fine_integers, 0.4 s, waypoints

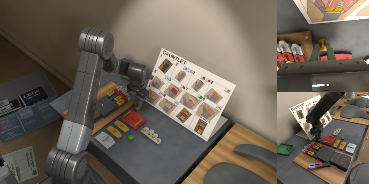R 567 182 17, 0 0 -100, 6 -100 1, 20. Base. Camera -113 -556 1057, 49 53 -69, 73 -68 0
56716,18180,1698,31352,924,42,1969,0,0,0

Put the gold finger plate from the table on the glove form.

56697,18168,1523,31352,934,42,0,2,0,1
